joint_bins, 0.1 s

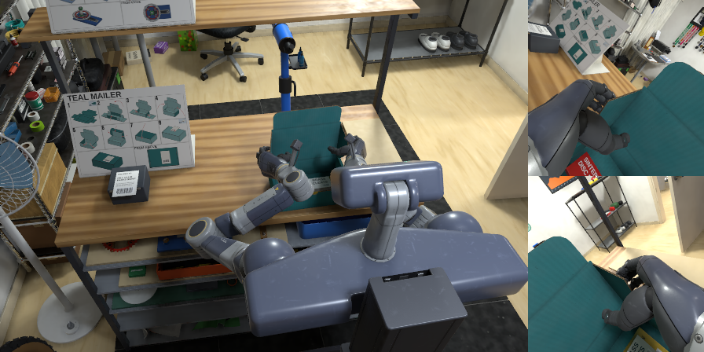R joints 20 54 -58 114 -11 -100 126, 570 -100 1046, 81 40 -42, 45 -90 1, 50, tips 15 17 124, 21 83 124, 4 81 125, -13 78 121, -28 78 109. L joints 27 67 -71 114 2 -101 141, 570 99 1044, 81 -41 -42, -45 -89 0, 49, tips 15 -18 124, 21 -82 124, 4 -80 125, -12 -78 122, -28 -78 109. Torso joints 483. Base. Camera -402 283 1926, 70 -10 -71, -16 -99 -2

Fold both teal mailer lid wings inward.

126 128 128 127 128 128 128 88 128 128 128 129 128 128 128 127 129 128 128 128 128 128 128 126 128 128 127 128 130 127 121 128 128 128 128 128 128 128 129 128 128 128 128 128 128 128 128 128 128 128
